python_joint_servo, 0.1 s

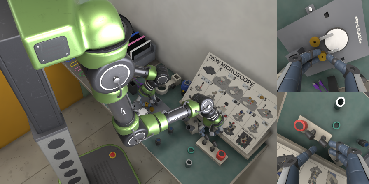R joints -2 4 81 -30 -56 -130, 538 -250 845, 0 0 -100, -79 61 0, 30, tips 0 -24 146, 12 23 147, -12 23 146. L joints -22 8 63 4 -111 7, 383 92 768, 0 0 -100, -96 27 0, 14, tips 0 17 144, 12 -14 145, -12 -16 146. Torso joints 764. Base. Camera -59 -692 1991, 28 56 -78, 89 -45 0
right.servo_j([-0.037, 0.066, 1.422, -0.519, -0.977, -2.269])
right.gripper.move(0.030)
right.move_thumb(0.000, -0.024, 0.146)
right.move_index(0.012, 0.023, 0.147)
right.move_middle(-0.012, 0.023, 0.146)
left.servo_j([-0.382, 0.133, 1.103, 0.075, -1.929, 0.115])
left.gripper.move(0.014)
left.move_thumb(0.000, 0.017, 0.144)
left.move_index(0.012, -0.014, 0.145)
left.move_middle(-0.012, -0.016, 0.146)
torso.move(0.764)
base.move(0.000, 0.000, 0.000)

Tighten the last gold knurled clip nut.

right.servo_j([-0.036, 0.066, 1.421, -0.519, -0.977, -2.269])
right.move_index(0.012, 0.024, 0.147)
left.servo_j([-0.377, 0.134, 1.106, 0.090, -1.933, 0.137])
left.gripper.move(0.000)
left.move_thumb(0.000, 0.010, 0.141)
left.move_index(0.012, -0.010, 0.143)
left.move_middle(-0.012, -0.010, 0.144)
